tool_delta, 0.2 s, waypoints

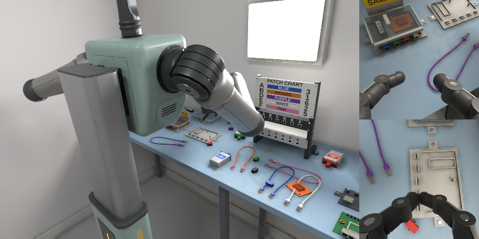R 74 529 1170, -34 84 42, 70 -7 71, 0, tips 0 -8 145, 23 92 137, 0 6 147, -23 92 137. L -257 495 1274, 69 70 19, 27 0 -96, 34, tips 0 27 145, 23 -100 131, 0 -25 147, -23 -100 131. Base. Camera 660, -4 40 91, 100 9 0

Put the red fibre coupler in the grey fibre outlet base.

R496499501497501504500t500500499i500501500m500499499r500501500 L500500500500500500499t500500500i500497497m500500500r500497497 B500499500
